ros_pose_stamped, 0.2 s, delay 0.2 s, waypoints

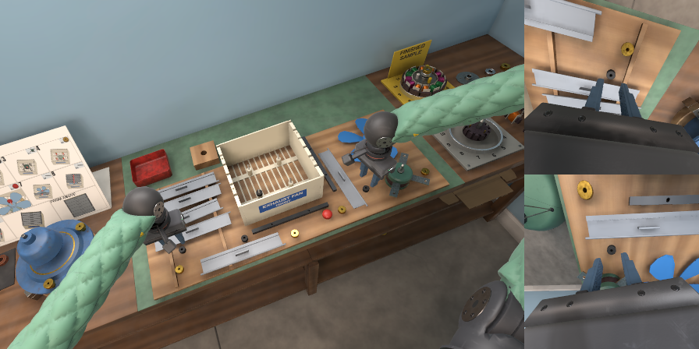R 466 -488 78, 0 0 -100, 95 -30 0, 34. L 783 15 78, 0 0 -100, 49 87 0, 29. Base. Camera 289 65 879, 45 -38 -81, -75 -65 -11
right_pose: {position: {x: 0.4665, y: -0.4882, z: 0.0778}, orientation: {x: 0.807, y: 0.591, z: 0.000, w: 0.002}}
right_gripper: {position: 0.0340}
left_pose: {position: {x: 0.7830, y: 0.0151, z: 0.0777}, orientation: {x: 0.255, y: 0.967, z: -0.001, w: 0.002}}
left_gripper: {position: 0.0288}
base: {forward: 0.0000, left: 0.0000, turn_left: 0.000}

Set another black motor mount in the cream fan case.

right_pose: {position: {x: 0.4660, y: -0.4885, z: 0.0784}, orientation: {x: 0.807, y: 0.591, z: 0.000, w: 0.002}}
left_pose: {position: {x: 0.7821, y: 0.0145, z: 0.0573}, orientation: {x: 0.254, y: 0.967, z: -0.001, w: 0.003}}
base: {forward: -0.0006, left: 0.0004, turn_left: 0.000}
